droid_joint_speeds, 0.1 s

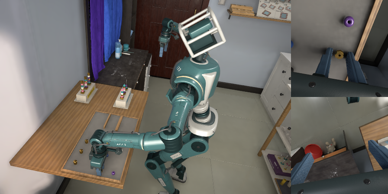R joints 123 72 -86 125 -60 112 -121, 302 -291 300, 0 0 -100, 0 100 0, 110. L joints 107 97 -122 90 88 -75 5, 320 587 20, -1 0 -100, -19 98 0, 28. Torso joints 329. Base. Camera -13 1121 883, 23 -79 -57, -94 -34 10

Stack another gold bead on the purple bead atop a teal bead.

[0.00, 0.00, 0.00, 0.00, 0.00, 0.00, 0.00, 0.00, 0.00, 0.01, 0.01, 0.02, -0.01, -0.01, 0.00, 0.89, 0.000, 0.000, 0.000, 0.00]
